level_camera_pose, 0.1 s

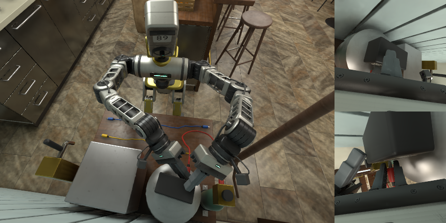R 65 549 79, 60 50 -62, -56 82 13, 16. L 70 495 43, -60 58 -55, -77 -59 22, 0. Base. Camera 838, 1 86 51, 100 -1 0
R516637270560550438444582513016 L518624261440558445423441522000 B500500500

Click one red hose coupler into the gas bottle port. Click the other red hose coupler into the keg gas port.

R516637270560550438444582513000 L518622261440558445423441523000
